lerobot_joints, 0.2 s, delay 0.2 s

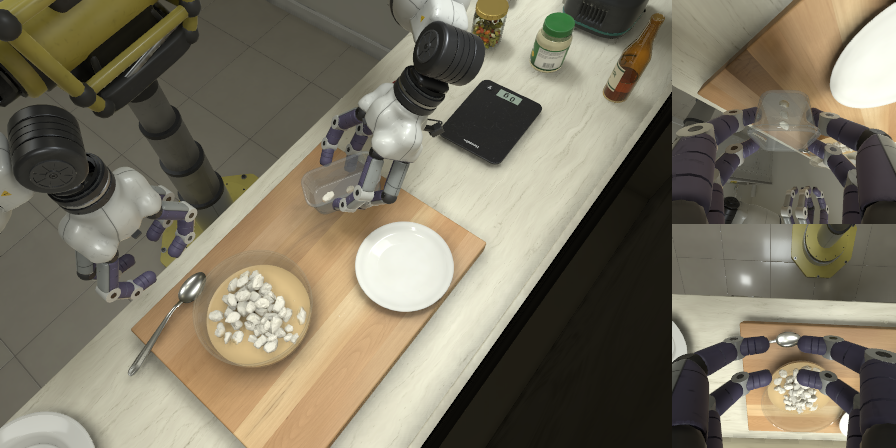R joints 119 54 -98 115 112 -97 -29, 565 -356 180, 0 0 -100, 0 100 0, 40, tips 29 -33 211, 29 32 211, -29 32 211, -29 -32 211. L joints 107 17 -106 65 -37 83 4, 736 6 132, -35 -44 -83, 78 -63 0, 71, tips 29 48 234, 29 -48 234, -29 -55 234, -29 55 234. Torso joints 592. Camera 1129 -416 1001, -35 33 -88, 79 60 -9
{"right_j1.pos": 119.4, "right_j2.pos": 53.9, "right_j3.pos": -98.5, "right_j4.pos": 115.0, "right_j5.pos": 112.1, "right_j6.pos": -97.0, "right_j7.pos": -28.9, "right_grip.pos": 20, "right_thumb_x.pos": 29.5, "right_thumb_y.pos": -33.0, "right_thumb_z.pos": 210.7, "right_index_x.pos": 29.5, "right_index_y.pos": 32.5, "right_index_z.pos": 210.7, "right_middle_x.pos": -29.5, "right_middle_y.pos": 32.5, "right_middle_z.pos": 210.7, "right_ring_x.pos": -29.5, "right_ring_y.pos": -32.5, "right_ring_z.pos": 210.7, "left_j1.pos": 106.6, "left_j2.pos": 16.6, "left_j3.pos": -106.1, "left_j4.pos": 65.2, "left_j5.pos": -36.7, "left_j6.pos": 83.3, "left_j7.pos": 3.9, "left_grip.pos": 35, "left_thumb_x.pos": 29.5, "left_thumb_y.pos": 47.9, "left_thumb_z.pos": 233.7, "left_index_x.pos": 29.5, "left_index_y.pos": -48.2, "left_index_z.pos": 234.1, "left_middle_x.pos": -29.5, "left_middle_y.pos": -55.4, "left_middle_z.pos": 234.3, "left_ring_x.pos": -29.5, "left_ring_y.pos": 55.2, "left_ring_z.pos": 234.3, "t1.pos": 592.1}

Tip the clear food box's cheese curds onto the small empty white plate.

{"right_j1.pos": 119.4, "right_j2.pos": 54.0, "right_j3.pos": -98.4, "right_j4.pos": 115.1, "right_j5.pos": 112.1, "right_j6.pos": -96.8, "right_j7.pos": -28.9, "right_grip.pos": 20, "right_thumb_x.pos": 29.5, "right_thumb_y.pos": -33.1, "right_thumb_z.pos": 210.9, "right_index_x.pos": 29.5, "right_index_y.pos": 33.3, "right_index_z.pos": 210.6, "right_middle_x.pos": -29.5, "right_middle_y.pos": 33.3, "right_middle_z.pos": 210.6, "right_ring_x.pos": -29.5, "right_ring_y.pos": -33.3, "right_ring_z.pos": 210.6, "left_j1.pos": 111.0, "left_j2.pos": 3.7, "left_j3.pos": -110.1, "left_j4.pos": 50.4, "left_j5.pos": -45.2, "left_j6.pos": 92.4, "left_j7.pos": -9.3, "left_grip.pos": 28, "left_thumb_x.pos": 29.5, "left_thumb_y.pos": 41.1, "left_thumb_z.pos": 232.4, "left_index_x.pos": 29.5, "left_index_y.pos": -38.3, "left_index_z.pos": 232.6, "left_middle_x.pos": -29.5, "left_middle_y.pos": -39.2, "left_middle_z.pos": 231.7, "left_ring_x.pos": -29.5, "left_ring_y.pos": 40.8, "left_ring_z.pos": 231.9, "t1.pos": 592.3}
